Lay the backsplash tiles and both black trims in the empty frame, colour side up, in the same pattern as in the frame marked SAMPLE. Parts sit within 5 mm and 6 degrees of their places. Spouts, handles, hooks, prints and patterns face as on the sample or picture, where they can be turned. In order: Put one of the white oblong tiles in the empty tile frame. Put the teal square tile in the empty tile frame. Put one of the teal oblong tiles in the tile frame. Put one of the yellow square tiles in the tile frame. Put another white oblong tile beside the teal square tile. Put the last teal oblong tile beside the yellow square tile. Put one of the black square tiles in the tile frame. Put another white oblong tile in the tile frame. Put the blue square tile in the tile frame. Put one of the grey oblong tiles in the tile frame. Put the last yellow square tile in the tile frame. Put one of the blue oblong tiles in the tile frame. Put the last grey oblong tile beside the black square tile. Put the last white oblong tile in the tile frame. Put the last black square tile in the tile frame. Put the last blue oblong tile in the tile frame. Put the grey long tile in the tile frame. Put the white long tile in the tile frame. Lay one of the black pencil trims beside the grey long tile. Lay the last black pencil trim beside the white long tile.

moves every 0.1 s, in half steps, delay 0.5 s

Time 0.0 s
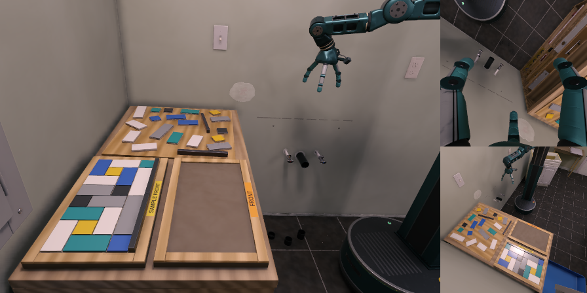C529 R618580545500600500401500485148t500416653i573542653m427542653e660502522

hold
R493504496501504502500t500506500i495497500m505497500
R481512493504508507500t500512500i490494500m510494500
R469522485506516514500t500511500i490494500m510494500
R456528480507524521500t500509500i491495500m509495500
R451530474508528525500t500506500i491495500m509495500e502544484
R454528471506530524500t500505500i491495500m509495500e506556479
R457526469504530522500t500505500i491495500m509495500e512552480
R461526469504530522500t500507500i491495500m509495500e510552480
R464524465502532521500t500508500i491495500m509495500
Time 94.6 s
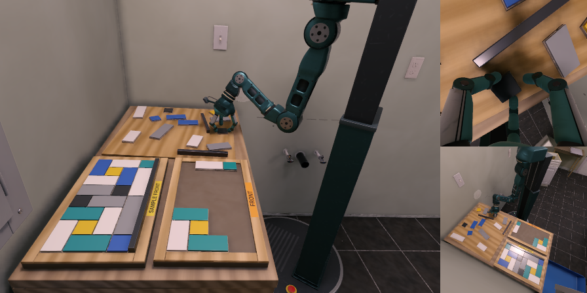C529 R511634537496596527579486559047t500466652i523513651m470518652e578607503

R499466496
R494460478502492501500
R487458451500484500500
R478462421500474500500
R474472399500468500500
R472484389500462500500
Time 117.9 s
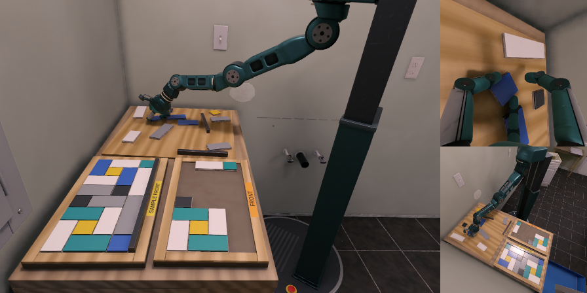C529 R427632560456569557547464581050t500466653i526515652m469518653e521568521

hold
R500494500
R500486500
R500474500
R501466496
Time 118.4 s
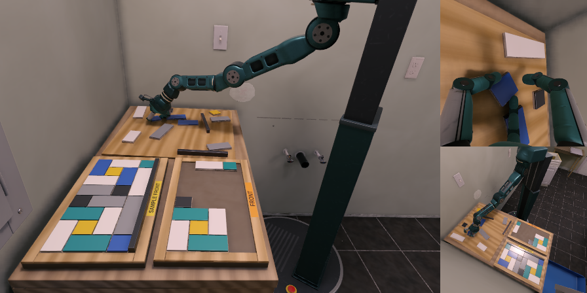C529 R427633560456569557547464581047t500466652i523513650m470517652e521568521

R510460478500496500500
R521458452500492500500
R538466423500488500500
R545472404502486501500
R549482395502484501500
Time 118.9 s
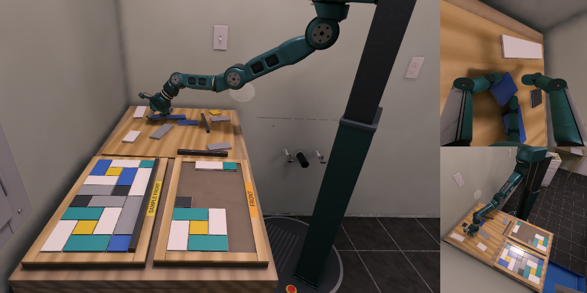C529 R427629560456569557547464581046t500466652i522513650m470518653e522570520

R550490393500484500500
R550498391500482500500
R550500391500482500500
R550502391500482500500
R550500391500484500500
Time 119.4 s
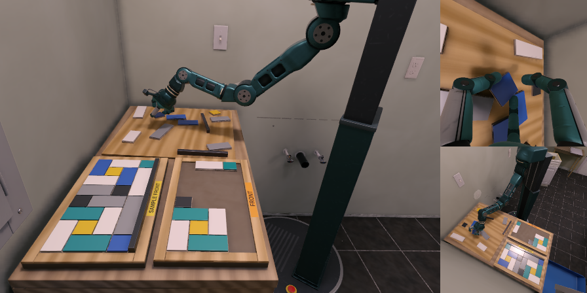C529 R435621543451569553539464584046t500466652i522513650m470518653e532584513

R550500391500482500500
R550500391500482500500
R550502393500482500500
R550502393500484500500
R550500393498484499500
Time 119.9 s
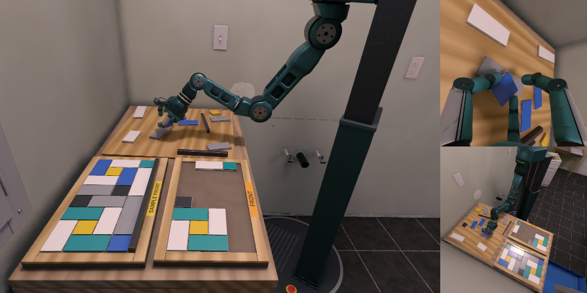C529 R448620516443569544526464590046t500466652i522513650m470518653e546596502

R550500391498482499500
R550500393500482500500
R550500393500482500500
R550500393500482500500
R550502393500482500500
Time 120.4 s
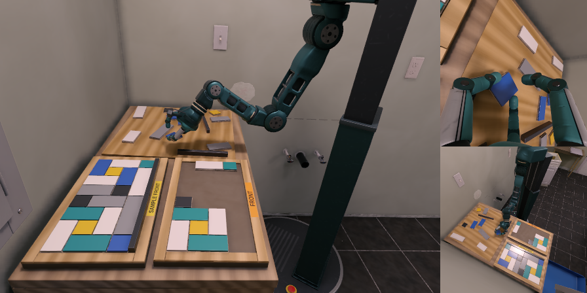C529 R462620488437569536512463592046t500466652i522513650m470518653e558602493

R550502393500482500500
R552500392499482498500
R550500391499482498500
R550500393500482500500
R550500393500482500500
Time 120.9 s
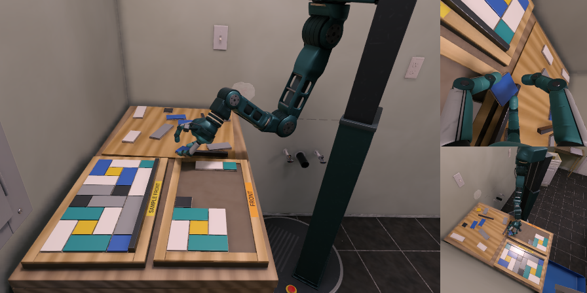C529 R475620460432569525497463593046t500466652i522513650m470518653e566604487

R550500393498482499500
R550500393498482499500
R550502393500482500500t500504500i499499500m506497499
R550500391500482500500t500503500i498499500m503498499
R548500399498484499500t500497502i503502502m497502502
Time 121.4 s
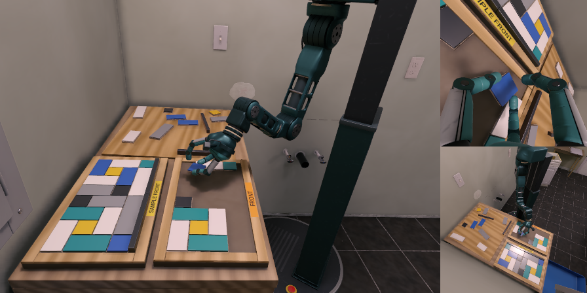C529 R487621435429569516484463592046t500466652i522513650m470518653e570604481

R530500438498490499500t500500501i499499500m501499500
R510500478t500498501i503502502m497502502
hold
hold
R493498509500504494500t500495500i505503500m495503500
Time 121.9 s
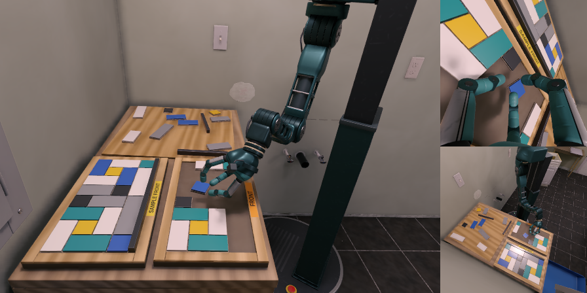C529 R502621405428569504469463588033t500474651i521512650m479512650e571601470

R486496519497506487500t500490500i509505500m491505500
R477494531495510480500t500487500i512507500m488507500
R472494542495514474500
R468496547495516472500
R466498549496518470500t500498500
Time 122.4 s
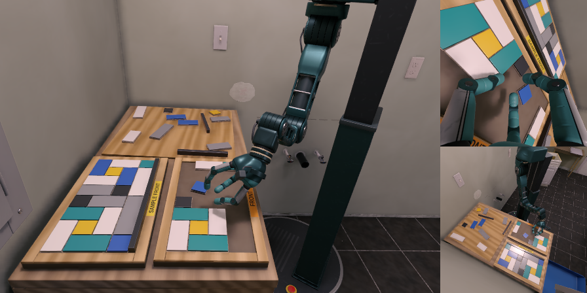C529 R504621400428569501467464587039t500472652i524514652m476514652e571600466

R466502547496518470500
R467504545496516470500
R468510547495516472500
R468512547493516471500
R475514539494514476500
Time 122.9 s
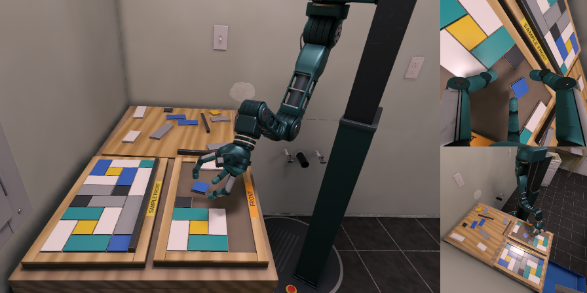C529 R498620409444582506470473592067t500458652i536521652m464521652e564598466

R480510528497510482500
R490506514
hold
R502500501500500500500
hold
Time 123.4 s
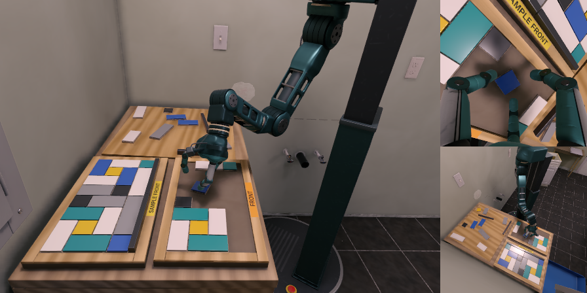C529 R491622421468594508478484596068t500458652i537521652m464521652e553594469

R500504500
R499516498
R499528498
R501532498
R500528500
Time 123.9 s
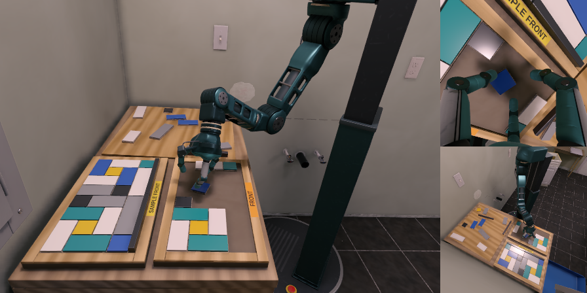C529 R489624423474596508480486597068t500458652i537521652m464521652e550593470

R502520501
R502512501t500502500i498499500m502499500
R502506501t500508500i493496500m507496500
R502504499t500512500i490494500m510494500
Rt500512500i490494500m510494500
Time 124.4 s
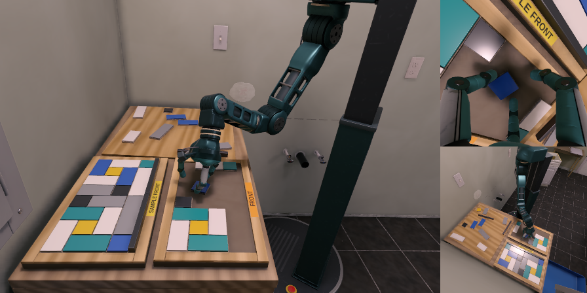C529 R489629423474596508480486597068t500458652i537521652m464521652e551594470

R502502499t500501500i498499500m502499500
R502504499t500503498i497498498m506497498
Ri497498498
Rt500507498i494497498m509495498
hold
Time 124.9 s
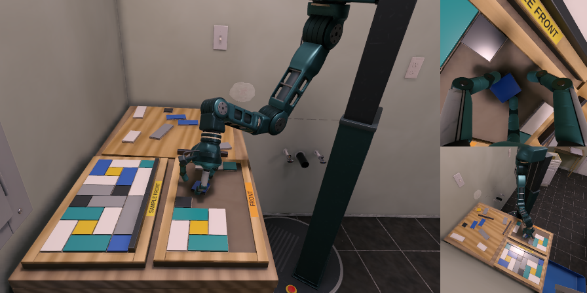C529 R489631423474596508480486597053t500466653i529517653m469518652e552595471

R500500500
R500496500
R500488500
R500476500
R501466496
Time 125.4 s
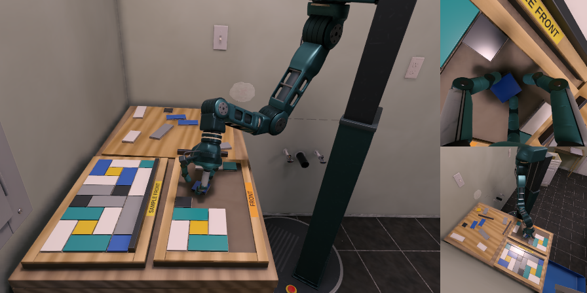C529 R490631423474596508480486597047t500466652i523513651m470517652e552595471

R513466477500496500500
R524470451500490500500
R537478425502486499500
R545484411501484498500
R549490404500482500500
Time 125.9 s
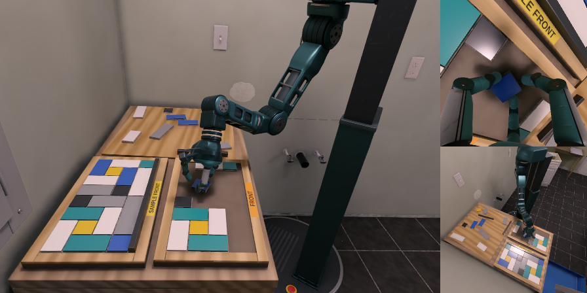C529 R490628423474596508480486597046t500466652i522512650m470517653e552595471

R550494402500480500500
R550498400500480500500
R550502402498480499500
R549508404498482499500
R549512406498482499500
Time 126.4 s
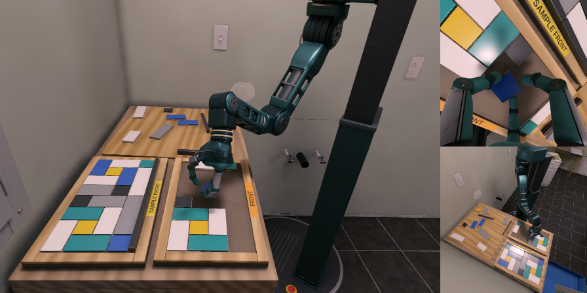C529 R498622407474596506471486595046t500466652i522512650m470517653e551591463

R540516424498486499500
R529516446498490499500
R514512473498494499500
hold
hold
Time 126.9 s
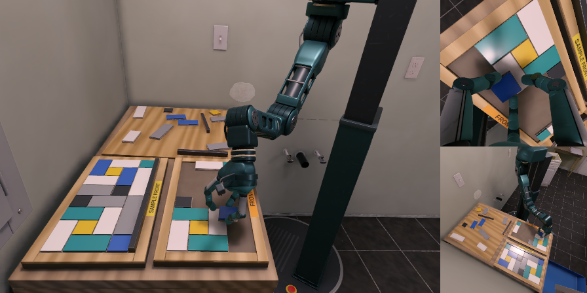C529 R511623381473596502455486588046t500466652i522512650m470517653e554584449

hold
R502506501502500501500
R502512501
R502518501502498501500
R500520500
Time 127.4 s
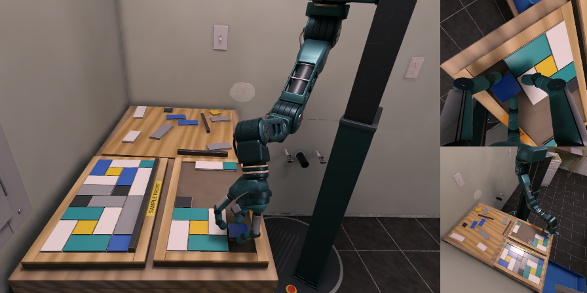C529 R516626372473596500449486585046t500466652i522512650m470517653e556579443

R498516499
R496510501t500505499m506496498
R496506501t500502500m502499500
Rt500499500i501500500m499500500
Rt500499500i501501500m499501500
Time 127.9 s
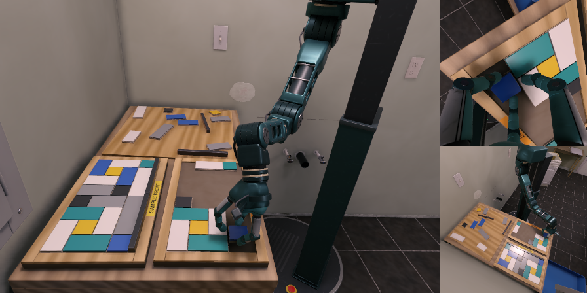C529 R516628372473596500449485585046t500466652i522512650m470517653e556580443

Rt500498499i502501500m499501499
Rt500498500i503502500m498501500
Rt500496500i506504501m497502500
Ri509505501
Rt500498500i508505502m499501500
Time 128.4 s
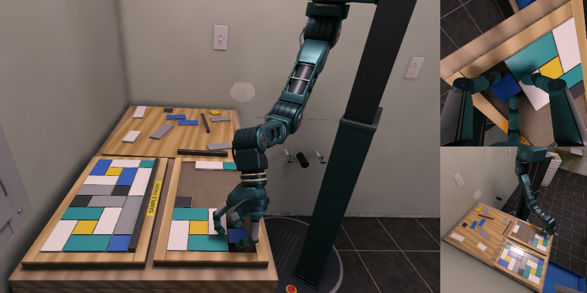C529 R516631372473596500449485585047t500465653i522512650m469518653e556579443

hold
Ri503502501
hold
R500498500
hold
hold
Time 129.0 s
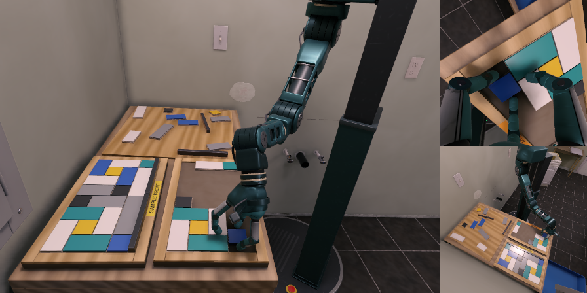C529 R516631372473596500449485585060t500460652i530518651m466520653e556579443

hold
R498496501489500501500
R497494503481500501500
R496496505475500499500
R498494501477502500500
R498496491484502500500
R501498482
R500500477
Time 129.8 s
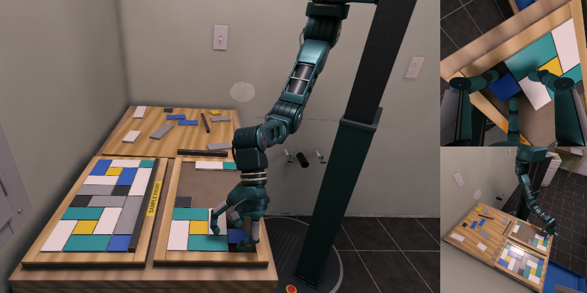C529 R516630372473596500449486585062t500460652i533519652m466520653e556580444

R500502477
R499500481
R501500488
hold
hold
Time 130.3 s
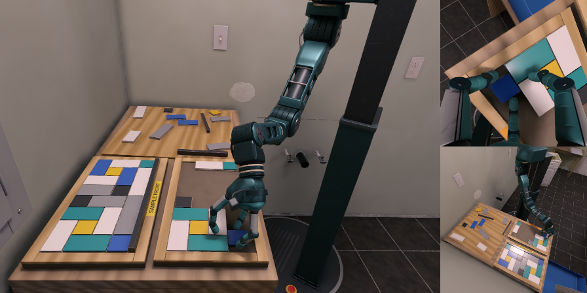C529 R515629370473595483449501586062t500460652i533519652m466520653e557586449

hold
R499492504
R500480506
R500468506
R499462510t500497500i503502500m498501500
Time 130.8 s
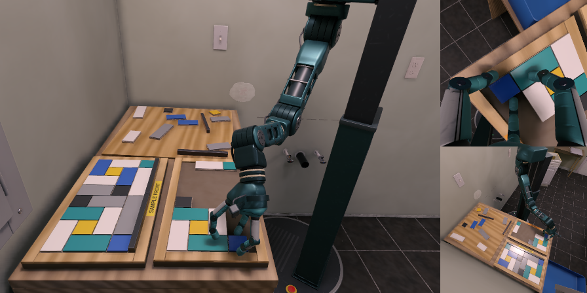C529 R515629366473595483449501586062t500460652i533519652m466520653e557583446

R500466531498506499500
R498474560494512500500
R498482589488520499500
R498486607485524500500
R497492615485526500500
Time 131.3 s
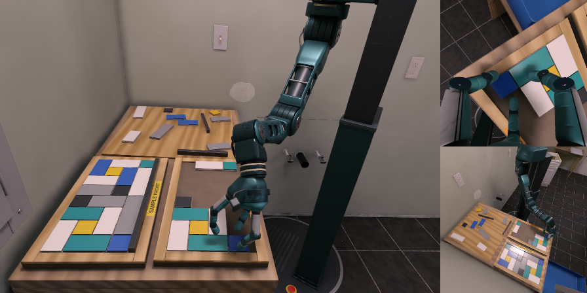C529 R515625367473595483449501586062t500460652i533519652m466520653e557583446

R497494615485526500500
R497496615485526500500
R497498615485526500500
R497498617485528500500
R497498615485528500500
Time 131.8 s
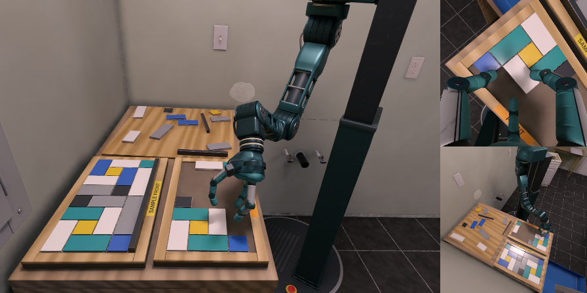C529 R514619386470593479462509592067t500458652i536521652m464521653e560593459

R497498615485526500500
R496500613485526500500
R496500613487526501500
R497500615487528501500
R497498615485526500500
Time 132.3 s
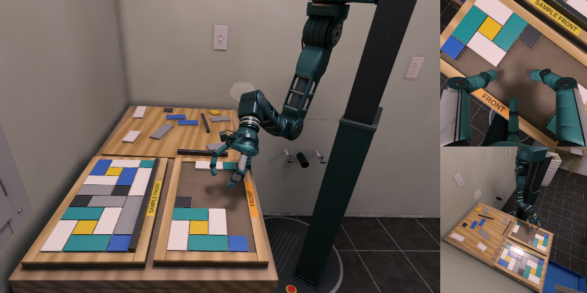C529 R513618416465590473484522596067t500458652i536521652m464521653e572605482

R498500613485526502500
R495500615485526502500
R495500615487528501500
R496502613487528501500
R498504613485526500500
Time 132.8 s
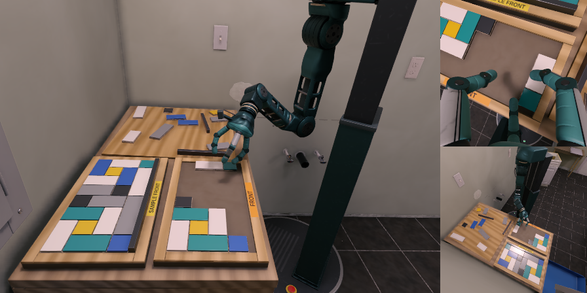C529 R512617445458586471507535593067t500458652i536521652m464521653e588608497

R495502615485526500500
R495502617486526498500
R495504615488526499500
R495504615486526498500
R495504617485526500500
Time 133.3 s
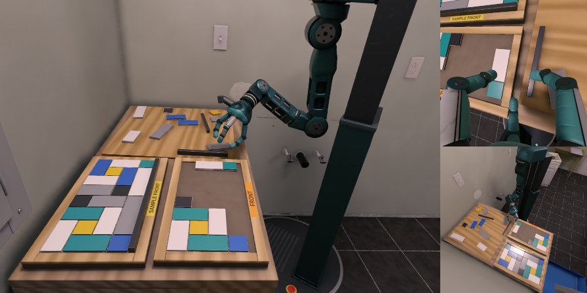C529 R510617474450581469527548584067t500458652i536521652m464521653e601607495

R497504617485526500500
R497504617486528498500
R495502615486528498500
R495504615485526500500
R495504615485526500500
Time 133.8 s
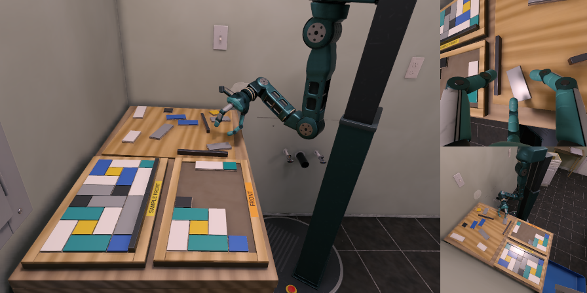C529 R509617503444577470544559568067t500458652i536521652m464521653e596607492

R498506613485526500500
R498508613486526498500
R496514613486526498500
R496520607487526501500
R497528586489522501500
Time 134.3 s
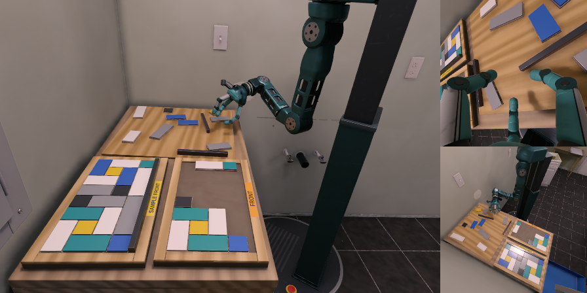C529 R508617530438573473557566549067t500458652i536521652m464521653e587608501

R501528558494514500500
R500518529498508499500
R499506510
hold
hold
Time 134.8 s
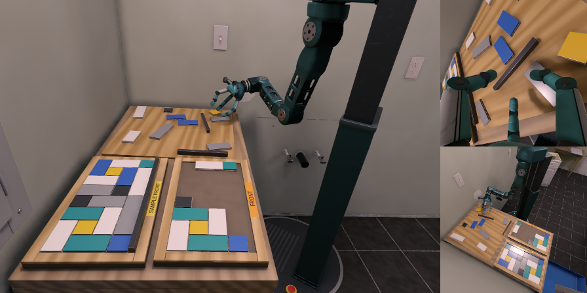C529 R506620559432570478565571526067t500458652i536521652m464521653e581605516

R503518497
R505534495
R505538497
R502530499
R502520501
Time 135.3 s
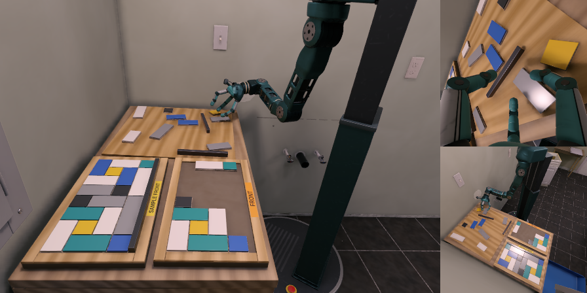C529 R506624567431569481567572519067t500458652i536521652m464521653e581604520

R502514501t500503500i498499500m503498500
Rt500508500i493496500m508496500
R502506501t500512500i490494500m511494500
Rt500511500i490494500m506497500
R502504501t500500499i497499499m503498498
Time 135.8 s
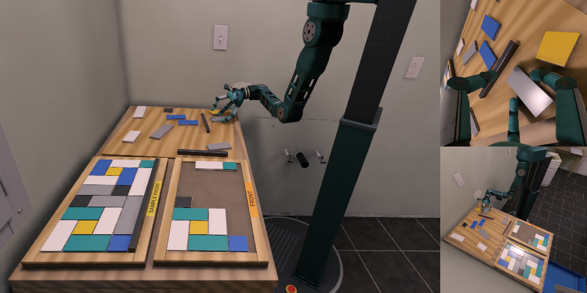C529 R507631566431569481567572519067t500458652i536521652m464521653e581605519

Rt500500499i494496497m507496497
Rt500500499i493496497m508495497
Rt500502499
hold
hold
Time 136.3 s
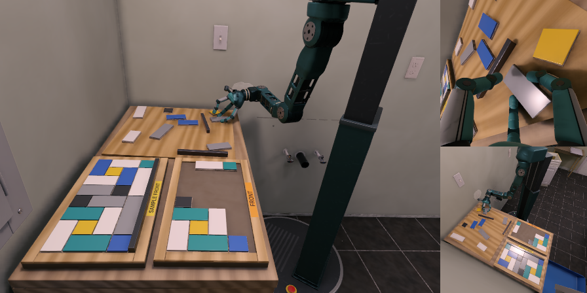C529 R507633567431569481567572519050t500470652i530518653m470517653e581605519

R500494500
R500486500
R500474500
R499466498501498498500
R499464487509496496500
R498464477519492493500
R497464464527488491500
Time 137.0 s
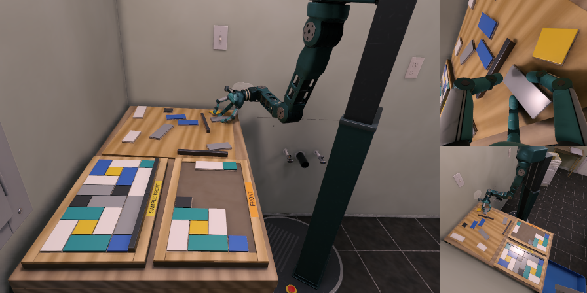C529 R507633567431570481567572519050t500469651i530518652m470517652e581605519

R495464457534484491500
R494468453536482491500
R496474453536482491500
R496478455536480491500
R497482458536480491500
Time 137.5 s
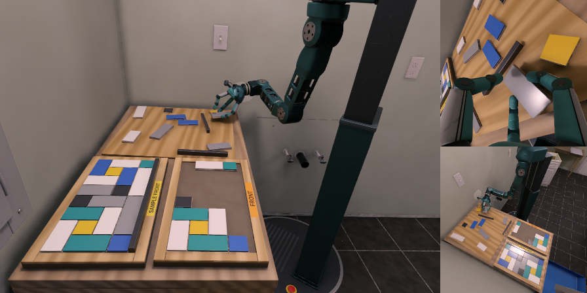C529 R507625565433573483568568525050t500469651i530518652m470517652e581605518

R497486458535478493500
R497488458535478495500
R497490458535478495500
R497490458535478495500
R497492458534476497500
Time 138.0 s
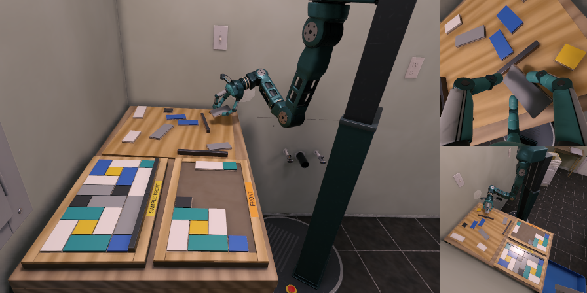C529 R507618554441581498567550555050t500469651i530518652m470517652e582606511

R497494460532476496500
R498496460532476496500
R498498460534474499500
R498498460534474499500
R498498462532474498500
